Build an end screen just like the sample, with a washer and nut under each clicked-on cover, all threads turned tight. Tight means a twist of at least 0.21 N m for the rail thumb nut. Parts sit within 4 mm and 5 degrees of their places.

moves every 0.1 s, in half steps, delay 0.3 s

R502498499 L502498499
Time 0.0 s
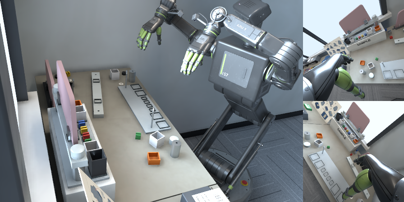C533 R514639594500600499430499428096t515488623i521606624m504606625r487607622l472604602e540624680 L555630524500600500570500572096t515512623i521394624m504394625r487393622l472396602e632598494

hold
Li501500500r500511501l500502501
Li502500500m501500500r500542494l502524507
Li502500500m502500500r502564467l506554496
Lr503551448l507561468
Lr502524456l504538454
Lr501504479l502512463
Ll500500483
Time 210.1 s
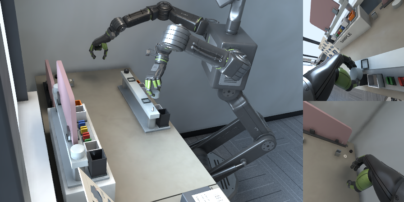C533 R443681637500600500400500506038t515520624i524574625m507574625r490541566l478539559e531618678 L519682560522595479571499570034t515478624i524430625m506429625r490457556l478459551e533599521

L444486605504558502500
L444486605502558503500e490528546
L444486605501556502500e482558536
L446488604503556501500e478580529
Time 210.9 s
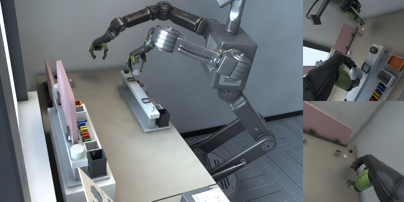C533 R443681637500600500400500506038t515520624i524574625m507574625r490541566l478539559e531618678 L495677607500595470600498493034t515478624i524430625m506429625r490457556l478459551e527616543

L473514544501526502500
L480526528
L488534514503504501500e500536516
L497524507e501534506
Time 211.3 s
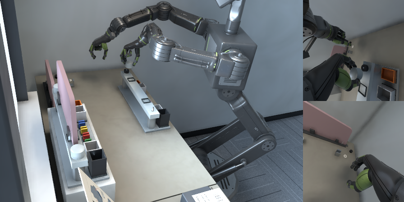C533 R443681637500600500400500506038t515520624i524574625m507574625r490541566l478539559e531618678 L487678620491595471593498465034t515478624i524430625m506429625r490457556l478459551e527625548

L500510500e501524502
L501500497
hold
hold
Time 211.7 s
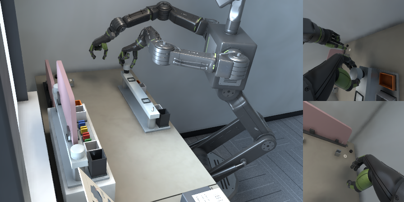C533 R443681637500600500400500506038t515520624i524574625m507574625r490541566l478539559e531618678 L485684624490596473592499461034t515478624i524430625m506429625r490457556l478459551e527633551

hold
hold
L502498496
L501498495
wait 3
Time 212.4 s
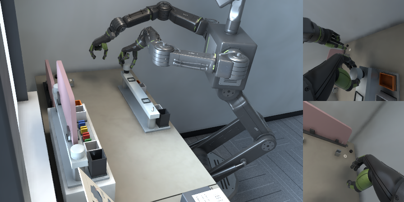C533 R443681637500600500400500506038t515520624i524574625m507574625r490541566l478539559e531618678 L485684624490596473592499461034t515478624i524430625m506429625r490457556l478459551e527633551

Lt504460484i498521493m500520492
L503500498501498502500t505454478i497525491m500523490
L502506496t505452478i497526491m500525490
L501510497t506452477
L502512499
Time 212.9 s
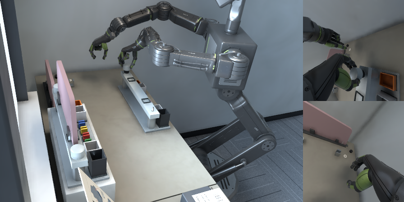C533 R443681637500600500400500506038t515520624i524574625m507574625r490541566l478539559e531618678 L484684624490596473592499461033t515478624i524430625m506429625r490457556l478459551e527633551

L503512498
L503506498
L501502497
hold
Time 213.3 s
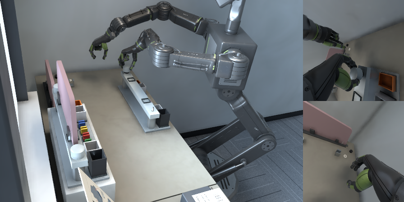C533 R443681637500600500400500506038t515520624i524574625m507574625r490541566l478539559e531618678 L485687624489596473592500462033t514477624i525431625m509429625r490457556l478459551e527635551

hold
L503496498t509452477m496526489
hold
L502498499
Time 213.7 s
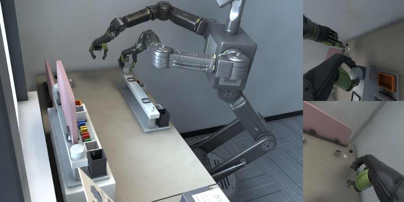C533 R443681637500600500400500506038t515520624i524574625m507574625r490541566l478539559e531618678 L484687623489596473593500462033t514477624i525431625m509429625r490457556l478459551e527635551

L502504499
L502512499
L503516498
L503516498t503451476i497526491m502522490e502522503
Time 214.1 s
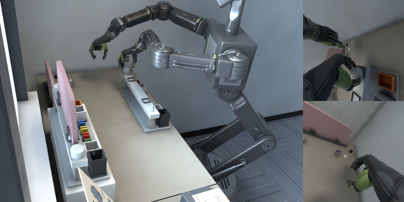C533 R443681637500600500400500506038t515520624i524574625m507574625r490541566l478539559e531618678 L484688624489596473593500462032t518478624i524430625m503431625r490457556l478459551e527635551

L503520498e503530505
L502524496e503528501
L502526496e502522503
hold
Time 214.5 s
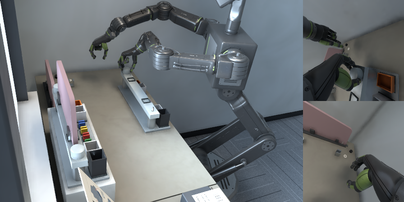C533 R443681637499600500400499506038t515520624i524574625m507574625r490541566l478539559e530618678 L484690624489596473593500462032t517478624i523430625m504431625r490457556l478459551e528638551

hold
hold
L504516495
L502510496
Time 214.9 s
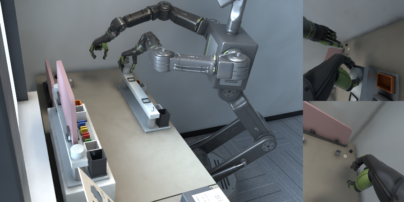C533 R443681637499600500400500506038t515520624i524574625m507574625r490541566l478539559e530618678 L484690624488596473593501462032t516478624i523431625m505431625r490457556l478459551e528640551

L502506496
L504500495
L505498497
L503496498
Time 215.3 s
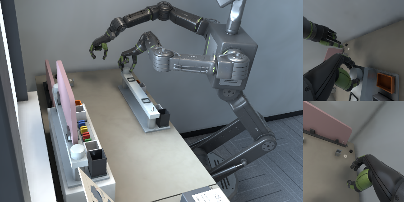C533 R443681637500600500400500505038t515520624i524574625m507574625r490541566l478539559e530618678 L484690624489596473593500462032t515478624i523431625m505430625r490457556l478459551e528639551

L503494498
hold
hold
hold
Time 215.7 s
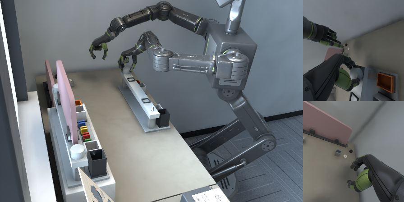C533 R443681637500600500400500506038t515520624i524574625m507574625r490541566l478539559e530618678 L484689624490596473593499462032t516478624i523431625m505430625r490457556l478459551e528639551

L503488498
L503480498
L501482497t504452477m500524489
L501490497
hold
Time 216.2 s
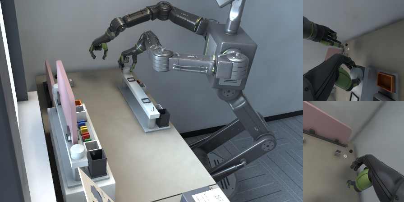C533 R443681637500600500400500506038t515520624i524574625m507574625r490541566l478539559e531618678 L485688624489596473592500462032t516478624i523430625m505430625r490457556l478459551e528638551

hold
hold
L503504498
L502512496
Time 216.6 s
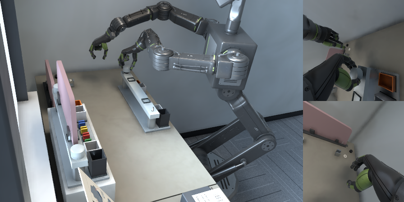C533 R443681637500600500400500506038t515520624i524574625m507574625r490541566l478539559e531618678 L484686624489596473593500462033t516478624i524431625m506430625r490457556l478459551e528638551

L501516497
L501516497
L502516499
L503518498
L502524496
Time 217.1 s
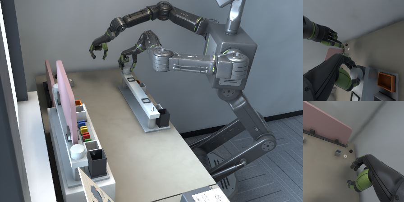C533 R443681637500600500400500506038t515520624i524574625m507574625r490541566l478539559e531618678 L484689624490596473593499462033t516478624i524431625m506430625r490457556l478459551e528640551

L502530496
hold
hold
hold
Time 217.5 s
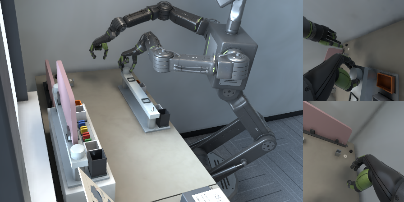C533 R443681637499600500400499506038t515520624i524574625m507574625r490541566l478539559e530618678 L484690624488596474593501462032t513478624i523431625m506430625r490457556l478459551e528640551

hold
L501520495
L502512496
L502506496
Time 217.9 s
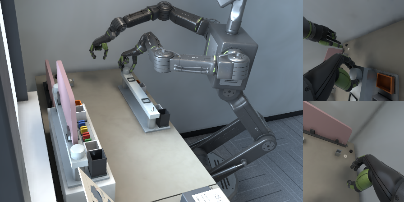C533 R443681637499600500400499506038t515520624i524574625m507574625r490541566l478539559e530618678 L484690624488596473593501462032t512478624i523432625m505430625r490457556l478459551e528641552

L502500496
L504496495
L502496496
L502494496
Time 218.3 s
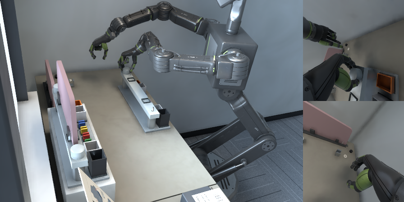C533 R443681637500600500400500506038t515520624i524574625m507574625r490541566l478539559e530618678 L484690624489596473593500462032t513478624i523432625m506430625r490457556l478459551e528640551

hold
hold
hold
L503494498
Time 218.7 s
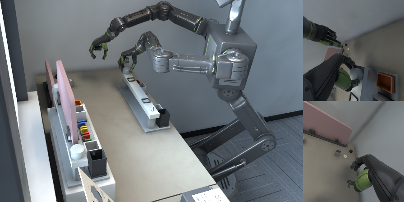C533 R443681637500600500400500506038t515520624i524574625m507574625r490541566l478539559e531618678 L484690624489596473592500462033t513478624i524432625m506430625r490457556l478459551e528640551

L503492498
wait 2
Lt503473492i498513496m500513495
Lt499500500i500501500m500501500
Lt500502500i500498500m500498500
Lt500504500i500496500m500496500
Lt500510499i500490499m500491499r500501502l500501502
Lt501510499i499488499m500489499r500500504l500501504
Lt501505500i500494500m500494500r500501503l500501503
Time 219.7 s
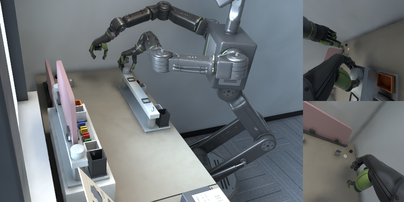C533 R443681637500600500400500506038t515520624i524574625m507574625r490541566l478539559e531618678 L484689624489596473592500462037t513481625i524430626m506428626r490457556l478459551e528640551

Lt501499500m500500501r500502506l501501505
R512488497500506500500 L501484497t501497501
R530474499500518500500 L502458496i500501500m500502500r500500503l501501504e497472499
R547460500500532500500 L508436474r500500502l500500502
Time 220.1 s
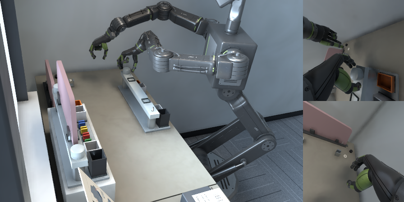C533 R443681637500600500400500506038t515520624i524574625m507574625r490541566l478539559e531618678 L484689624489596473593500462056t514489624i524419625m506418625r490458560l478460555e528640551

R557450499500544500500 L518426436504496500500t500499500r500500502
R557456499500540500500 L524436400508494498500l500500501
R552476497500526500500 L527458377510492497500
R536492497502512499500 L529474369511490496500e506498366
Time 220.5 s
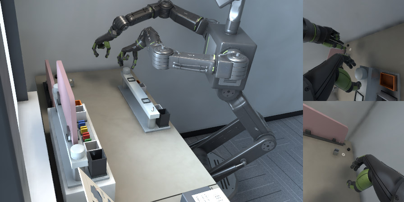C533 R450675638499600500403500523038t515520624i524574625m507574625r490541566l478539559e533612681 L485680620489596473593500462052t515487625i524420625m506420625r490459564l479461559e526633544

R518498499502504499500e503492501 L531480368511490496500
L533482367510490497500
L533482367510490497500
L533484364510490494500
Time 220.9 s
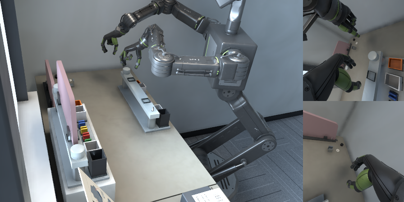C533 R458671637499600500408499538038t515520624i524574625m507574625r490541566l478539559e535610683 L490672598492598480594501467051t515486624i524420625m506420625r490459565l479461560e526632523

L531482365510490494500
L531482365510490497500
L533482367510490497500e602496386
L534486368511490496500
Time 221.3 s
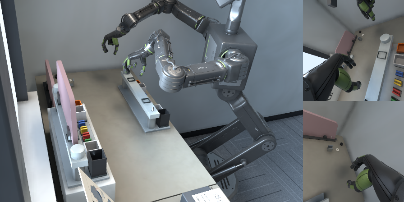C533 R459671637499600500408499539038t515520624i524574625m507574625r490541566l478539559e535609683 L497667566496599488597501475051t515486624i524420625m506420625r490459566l479461560e540634488

L530490370511488496500
L525506390510490497500
L520524421
R501498502 L513528455
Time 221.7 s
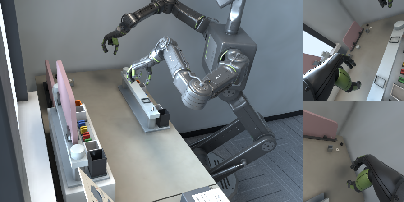C533 R459671637499600500408499539038t515520624i524574625m507574625r490541566l478539559e535609683 L504664538498600496598501482051t515486624i524420625m506420625r490459566l479461560e565634465

L504514484
hold
hold
hold
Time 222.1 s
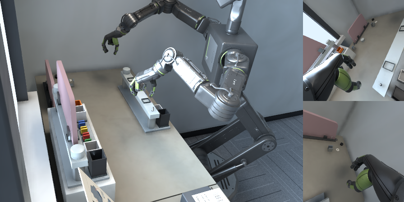C533 R459671637499600500408499539038t515520624i524574625m507574625r490541566l478539559e535609682 L508669523499600500599501486051t515486624i524420625m506420625r490459566l479461560e578635459

L503498501
hold
R502496503 L502500503
L503500505
hold
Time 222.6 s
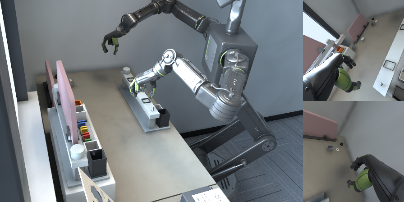C533 R459671637499600500408499539038t515520624i524574625m507574625r490541566l478539559e535609682 L507669523499600499599500486051t515486624i524420625m506420625r490459566l479461560e578635459

R503498501
hold
B500500501
B504501508
B512503522
B520506538
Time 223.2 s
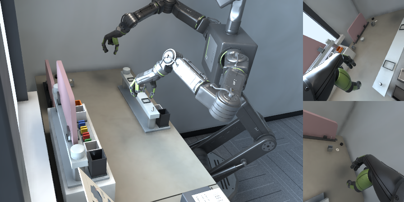C533 R459671637499600500408499539038t515520624i524574625m507574625r490541566l478539559e535608683 L508669524500600499599500486051t515486624i524420625m506420625r490459566l479461560e577635459

B527509552
B532511562
B535512568
B536512571
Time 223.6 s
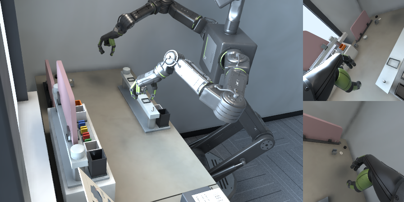C533 R450671623499600500405499531038t515520624i524574625m507574625r490541566l478539559e519609671 L508669514499600499600501494051t515486624i524420625m506420625r490459566l479461560e583635454

L504496500 B535512570
B533511565
B528509556
B522507544
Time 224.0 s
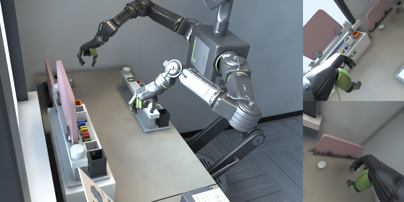C533 R431671582500600500401500511038t515520624i524574625m507574625r490541566l478539559e489609643 L510669487500600499599500514051t515486624i524420625m506420625r490459566l479461560e597635444

B515505529
B507502514
hold
hold
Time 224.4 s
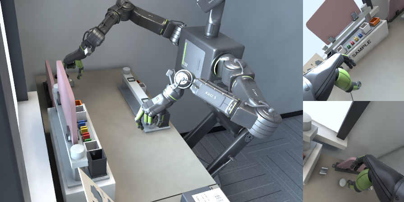C533 R423671549499600500400499495038t515520624i524574625m507574625r490541566l478539559e472608622 L516669467500600499596500530051t515486624i524420625m506420625r490459566l479461560e608635439

hold
hold
hold
hold
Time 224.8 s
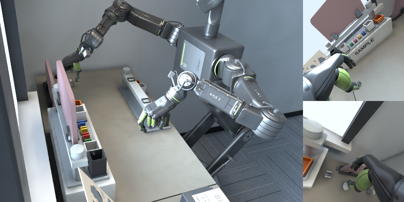C533 R424670547499600500400499494038t515520624i524574625m507574625r490541566l478539559e472608622 L517668467500600499595501531051t515486624i524420625m506420625r490459566l479461560e608635439

hold
hold
hold
hold
